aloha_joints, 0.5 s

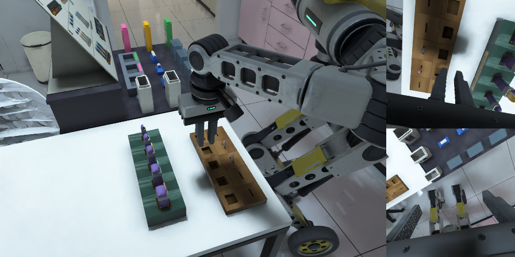R joints 145 26 -113 88 -42 98 -125, 388 -111 331, 0 0 -100, 0 -100 0, 110. L joints 119 61 -117 112 -78 84 -26, 406 279 103, 1 0 -100, 95 30 1, 15. Torso joints 246. Base. Camera 440 732 541, -1 -75 -67, -100 2 -1
[2.085, 1.065, -2.041, 1.949, -1.358, 1.470, -0.454, 0.14, 2.531, 0.451, -1.971, 1.533, -0.737, 1.704, -2.180, 1.00, 0.246, 0.000, 0.000, 0.000]

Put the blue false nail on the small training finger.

[2.065, 1.198, -2.122, 2.240, -1.486, 1.398, -0.284, 0.14, 2.532, 0.451, -1.971, 1.532, -0.737, 1.705, -2.180, 1.00, 0.246, 0.000, 0.000, 0.000]
